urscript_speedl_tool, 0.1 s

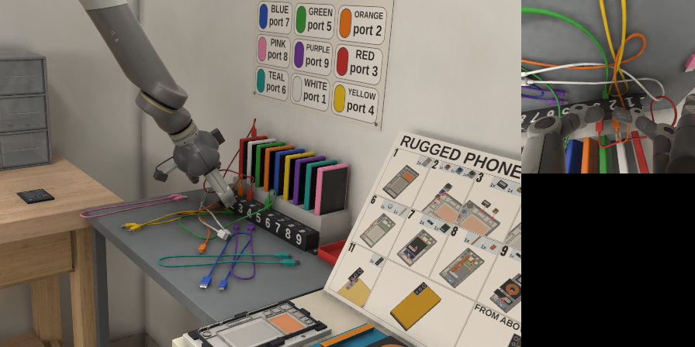R -62 430 1241, 45 84 30, -40 -11 91, 13, tips 0 -19 158, 30 125 157, 0 17 160, -30 123 159. Base. Camera 473, 1 29 96, 100 -4 0

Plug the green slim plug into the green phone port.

speedl(in_tool([0.000, 0.000, 0.000, 0.00, 0.00, 0.00]), a=5)
rq_move(234)
set_thumb([0.000, 0.000, 0.000])
set_index([0.000, 0.000, 0.000])
set_middle([0.000, 0.000, 0.000])
set_ring([0.000, 0.000, 0.000])
set_base([0.000, 0.000, 0.00])
